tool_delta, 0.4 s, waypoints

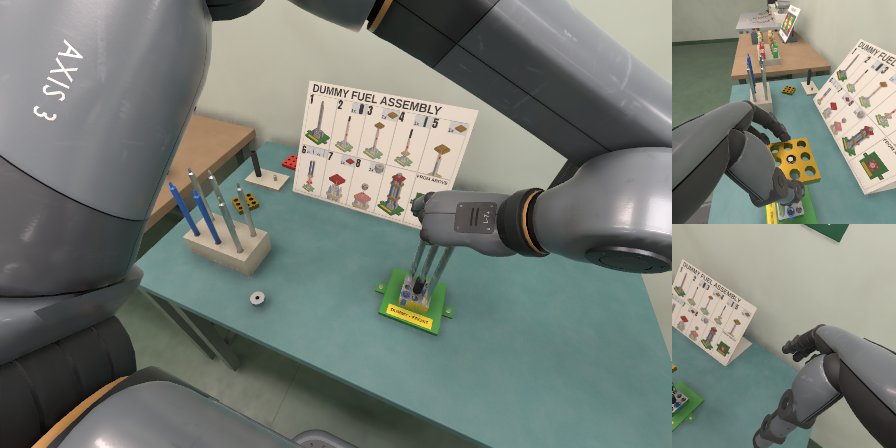R 409 133 242, -26 97 5, 22 0 98, 96, tips 17 -13 122, 29 106 123, 6 107 125, -18 107 121. L 161 311 288, 21 83 51, 96 -8 -28, 34, tips 17 -12 123, 27 -80 125, 6 -45 64, -14 -43 56. Base. Head 22 47. Camera 563, 0 74 68, 100 0 0

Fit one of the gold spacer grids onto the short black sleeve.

R500500500t500500500 L445492583500500500485t502483498i498516497m500500500r500500500 B500500500 E500500
